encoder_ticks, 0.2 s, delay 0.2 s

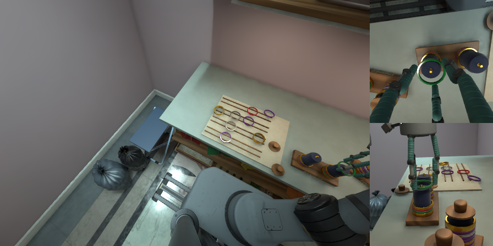R joints 61 -25 43 84 -17 62 -89, 478 -391 129, 0 0 -100, -58 81 0, 67. Torso joints 772. Base. Camera -3 201 789, 43 24 -87, 49 -87 0
2744,1766,2537,3005,1855,2757,1038,67,772,0,0,2048

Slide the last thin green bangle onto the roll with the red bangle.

2782,1712,2605,3021,1874,2657,1094,63,772,0,0,2048
